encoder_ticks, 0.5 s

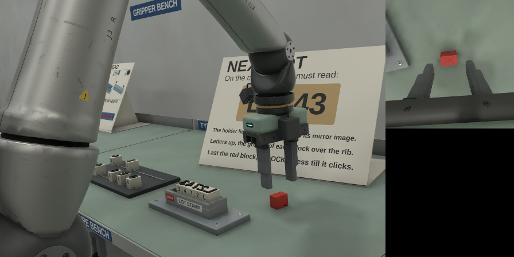R joints -1 18 8 110 -3 53 -70, 497 62 906, 0 0 -100, 98 -18 0, 47. Torso joints 417. Camera -65 -405 1150, 61 77 -19, 76 -64 -10
2033,2251,2134,3295,2016,2649,1256,47,417

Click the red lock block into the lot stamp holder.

2033,2259,2135,3304,2014,2632,1249,47,417
